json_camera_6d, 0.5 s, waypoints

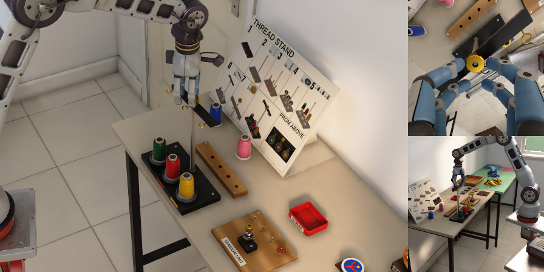R -44 -101 1744, -2 74 67, -13 66 -74, 30, tips 18 -24 147, 18 22 147, -18 16 145, -18 -17 145. Camera 1363, 3 -75 -66
{"arm": {"position": [-0.044, -0.101, 1.744], "rotation": [0.992, 0.102, -0.077, -0.126, 0.661, -0.740], "gripper": 0.030, "thumb": [0.018, -0.024, 0.147], "index": [0.018, 0.022, 0.147], "middle": [-0.018, 0.016, 0.145], "ring": [-0.018, -0.017, 0.145]}}

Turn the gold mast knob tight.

{"arm": {"position": [-0.035, -0.090, 1.730], "rotation": [0.474, -0.580, 0.663, 0.880, 0.332, -0.338], "gripper": 0.038, "thumb": [0.018, -0.027, 0.147], "index": [0.018, 0.027, 0.147], "middle": [-0.018, 0.026, 0.147], "ring": [-0.018, -0.026, 0.147]}}
